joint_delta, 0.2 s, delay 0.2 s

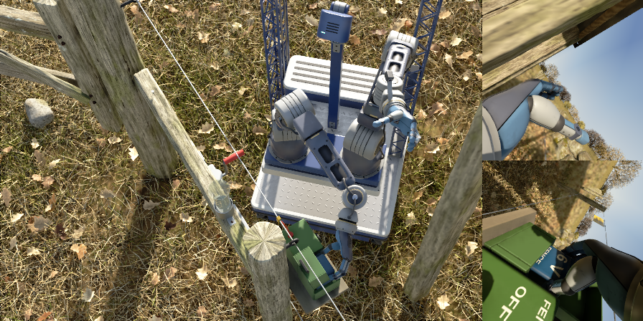R joints -18 18 28 92 -87 49 21, 739 116 940, 65 -63 -43, 69 72 -2, 59, tips 13 5 105, 18 77 105, 4 77 105, -10 77 102. L joints -17 -35 -13 98 83 -20 3, 494 225 1357, 83 -33 45, -33 -94 -8, 81, tips 13 10 103, 18 -89 104, 3 -89 105, -11 -90 102. Torso joints 224. Camera 1373 213 2888, -42 -20 -89, -27 96 -9

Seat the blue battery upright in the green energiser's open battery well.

R494507493525468499544485t500548485i499469495m499484497r500491500 L500500500500499500501500
